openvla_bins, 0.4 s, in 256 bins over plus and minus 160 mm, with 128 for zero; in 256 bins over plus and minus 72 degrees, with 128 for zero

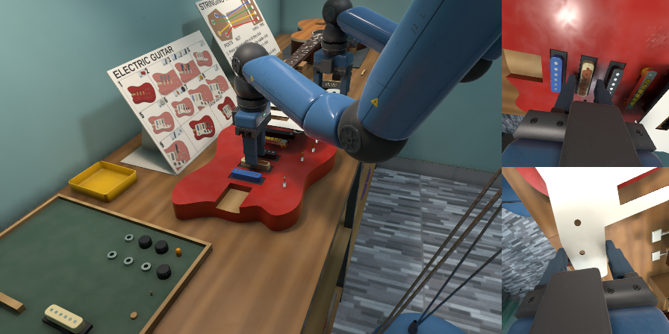R 225 -204 1022, 4 83 55, -82 -29 50, 69. L 10 -29 855, 4 83 55, 40 -52 76, 36. Base. Camera 529, -4 -83 -55

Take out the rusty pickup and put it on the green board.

128 128 128 128 128 128 161 128 139 135 128 128 128 97 128 128 128
